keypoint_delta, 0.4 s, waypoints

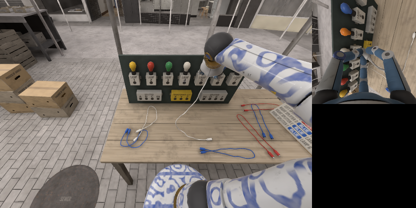R 261 307 507, 34 71 62, -36 71 -61, 12, tips 0 -11 145, 14 6 146, -14 6 146. Base. Head 0 46. Camera 775, 0 72 70, 100 0 0

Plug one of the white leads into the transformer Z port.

R500500500496508493505492507t500501500i493499497m506499498 B500500500
